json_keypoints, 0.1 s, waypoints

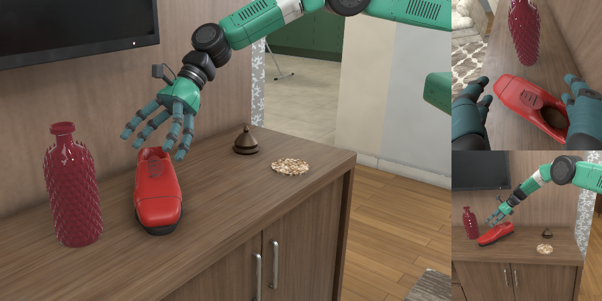R 847 184 910, 51 54 -67, 67 -74 -9, 126, tips 18 -71 146, 18 71 147, -18 71 147, -18 -71 147. Camera 736 998 1231, -4 -92 -39, -100 5 -2
{"arm": {"points": [785.9, 118.9, 990.6, 798.4, 237.6, 916.6, 895.9, 129.8, 904.0], "thumb": [18.4, -71.0, 146.4], "index": [18.4, 70.9, 146.7], "middle": [-18.4, 70.9, 146.7], "ring": [-18.4, -71.2, 146.7]}}

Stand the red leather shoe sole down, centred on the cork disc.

{"arm": {"points": [810.8, 128.8, 973.7, 823.8, 247.3, 899.5, 920.5, 139.1, 886.8], "thumb": [18.4, -71.3, 146.1], "index": [18.4, 70.9, 146.3], "middle": [-18.4, 70.9, 146.3], "ring": [-18.4, -70.9, 146.3]}}
